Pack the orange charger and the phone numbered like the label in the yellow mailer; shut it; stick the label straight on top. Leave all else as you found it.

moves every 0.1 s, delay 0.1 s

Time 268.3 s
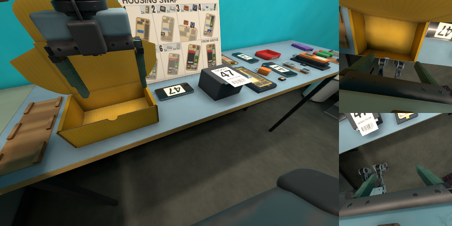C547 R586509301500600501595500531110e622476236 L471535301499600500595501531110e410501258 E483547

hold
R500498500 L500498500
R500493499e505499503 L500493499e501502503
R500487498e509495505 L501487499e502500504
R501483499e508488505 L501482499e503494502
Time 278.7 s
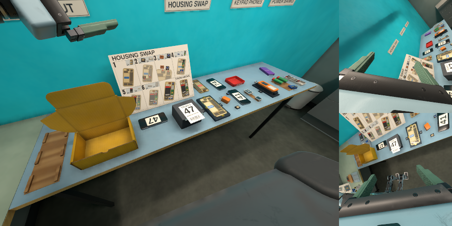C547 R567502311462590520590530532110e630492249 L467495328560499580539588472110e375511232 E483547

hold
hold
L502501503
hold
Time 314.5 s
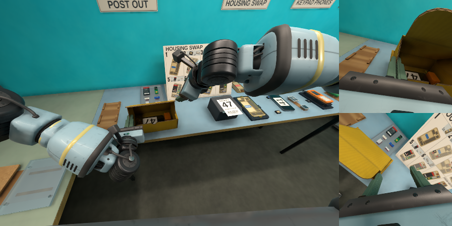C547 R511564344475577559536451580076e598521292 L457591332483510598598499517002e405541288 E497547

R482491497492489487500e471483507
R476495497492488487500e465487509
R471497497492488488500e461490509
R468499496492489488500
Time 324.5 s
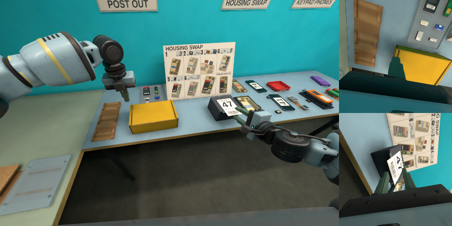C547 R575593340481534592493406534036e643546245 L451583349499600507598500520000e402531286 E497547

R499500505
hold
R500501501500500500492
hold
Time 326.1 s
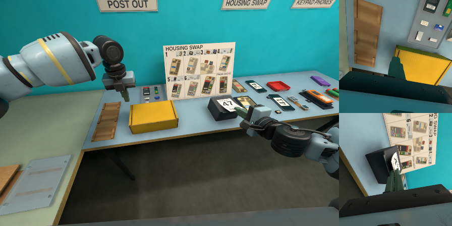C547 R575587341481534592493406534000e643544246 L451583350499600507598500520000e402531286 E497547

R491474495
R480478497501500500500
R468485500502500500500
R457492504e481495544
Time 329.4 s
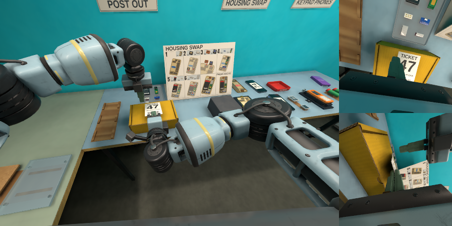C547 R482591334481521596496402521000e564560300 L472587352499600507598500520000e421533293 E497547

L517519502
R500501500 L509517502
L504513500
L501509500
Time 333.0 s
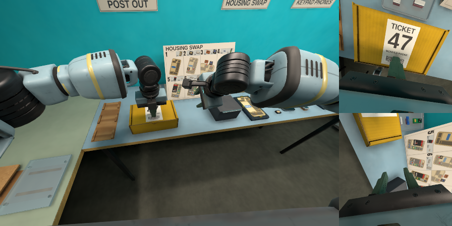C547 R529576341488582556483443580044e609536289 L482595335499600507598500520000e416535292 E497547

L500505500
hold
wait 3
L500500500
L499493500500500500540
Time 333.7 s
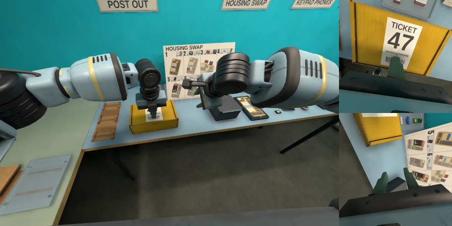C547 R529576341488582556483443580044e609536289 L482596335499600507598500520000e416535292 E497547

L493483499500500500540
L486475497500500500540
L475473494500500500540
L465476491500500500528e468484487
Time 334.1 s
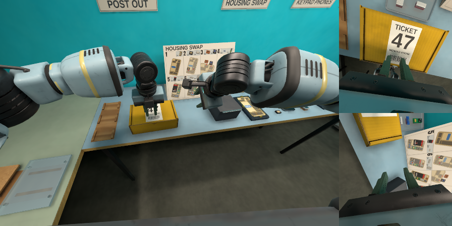C547 R529576341488582556483443580044e609536289 L479589334499600507598500520032e413532291 E497547

L458478488
R500500500 L454480486
L452482486
L453482487
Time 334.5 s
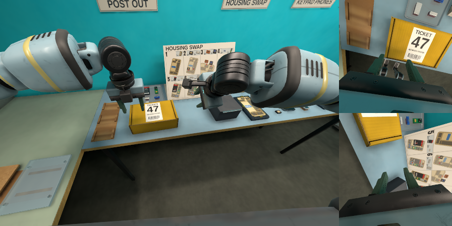C547 R529576341488582556483443580044e609536289 L459578328499600507598499520060e393526280 E497547

L456483488e468494475
L460485489e473493476
L470489491
L480494494
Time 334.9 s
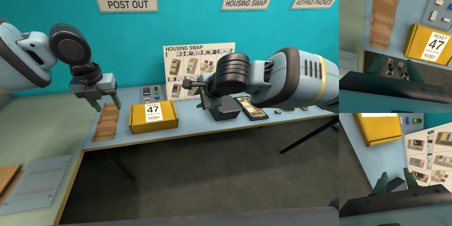C547 R529576342488582556483443580044e609536289 L440572323499600507598499520060e380525270 E497547

L490496498
hold
hold
hold
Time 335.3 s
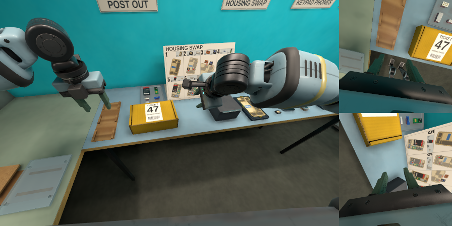C547 R529576342488582556483443580044e609536289 L436570322499600507598500520060e379525268 E497547

L500500500
hold
hold
hold
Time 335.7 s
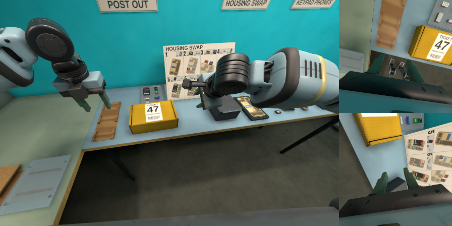C547 R529576342488582556483443580044e609536289 L436570322499600507598500520060e379525268 E497547

hold
hold
hold
hold
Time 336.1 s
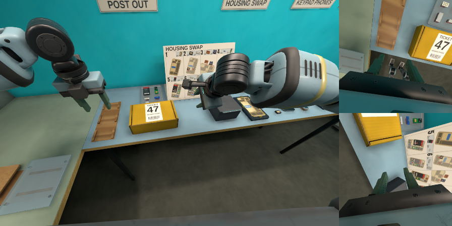C547 R529576342488582556483443580044e609536289 L436570322499600507598500520060e379525268 E497547

done
